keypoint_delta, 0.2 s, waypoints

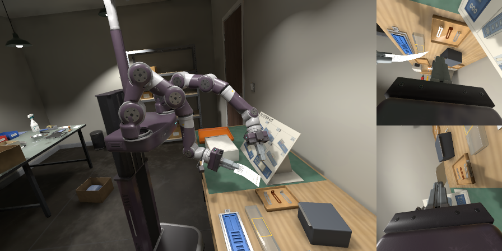R 164 450 687, 87 26 -42, -24 97 11, 0. L 298 444 732, 5 77 -63, 100 0 8, 0. Base. Camera 618, -4 32 95, 99 11 0

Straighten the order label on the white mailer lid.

R500501497499504502502495501 L500500497501501501501501501 B494509514
